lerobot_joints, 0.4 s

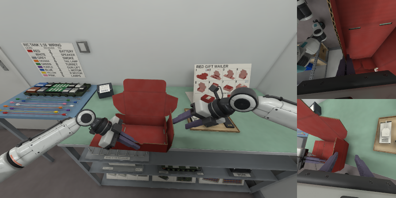R joints 73 58 -76 112 86 -58 53, 494 -141 124, 29 49 -82, 5 -86 -50, 70. L joints 37 45 -48 106 91 -68 129, 416 70 47, -3 -71 -71, 100 -2 -2, 3. Torso joints 350. Base. Head 2 38. Camera 156 4 532, 79 3 -61, 4 -100 0
{"right_j1.pos": 72.7, "right_j2.pos": 58.5, "right_j3.pos": -76.1, "right_j4.pos": 112.4, "right_j5.pos": 86.2, "right_j6.pos": -57.9, "right_j7.pos": 53.1, "right_grip.pos": 55, "left_j1.pos": 37.4, "left_j2.pos": 45.3, "left_j3.pos": -48.3, "left_j4.pos": 105.7, "left_j5.pos": 91.1, "left_j6.pos": -67.7, "left_j7.pos": 129.1, "left_grip.pos": 2, "t1.pos": 350.0, "forward.pos": 0.0, "left.pos": 0.0, "turn_left.pos": 0.0, "pan.pos": 2.4, "tilt.pos": 37.8}

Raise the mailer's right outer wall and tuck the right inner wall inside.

{"right_j1.pos": 76.9, "right_j2.pos": 47.9, "right_j3.pos": -82.5, "right_j4.pos": 113.8, "right_j5.pos": 60.2, "right_j6.pos": -63.4, "right_j7.pos": 70.5, "right_grip.pos": 55, "left_j1.pos": 38.8, "left_j2.pos": 42.1, "left_j3.pos": -49.4, "left_j4.pos": 103.5, "left_j5.pos": 89.1, "left_j6.pos": -67.3, "left_j7.pos": 130.9, "left_grip.pos": 0, "t1.pos": 349.6, "forward.pos": 0.0, "left.pos": 0.0, "turn_left.pos": 0.0, "pan.pos": 2.4, "tilt.pos": 37.8}
